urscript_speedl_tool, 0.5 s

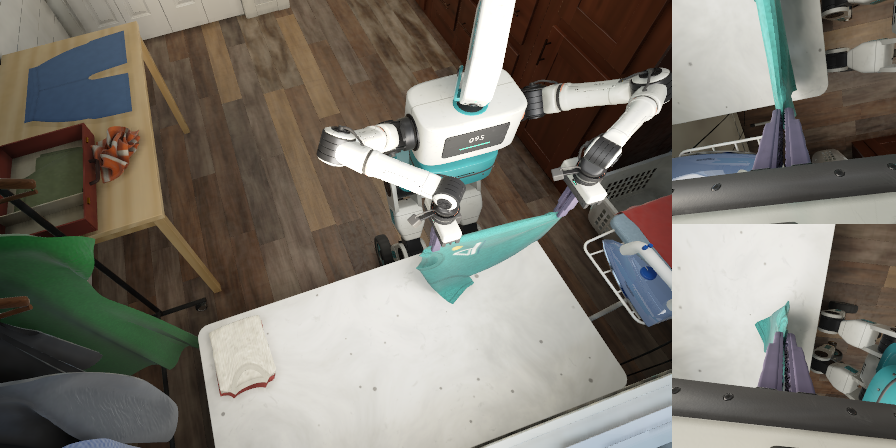R 201 1078 560, 0 100 0, -26 0 97, 4. L 570 1077 658, 0 100 0, -26 0 97, 5. Base. Camera 2115, -6 86 51, 100 7 0

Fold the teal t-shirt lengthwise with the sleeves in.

speedl(in_tool([0.001, 0.037, -0.075, 0.01, 0.00, 0.02]), a=5) # right
rq_move(255) # right
speedl(in_tool([-0.001, 0.038, -0.075, 0.00, 0.00, 0.00]), a=5) # left
rq_move(242) # left
set_base([0.000, 0.000, 0.000])
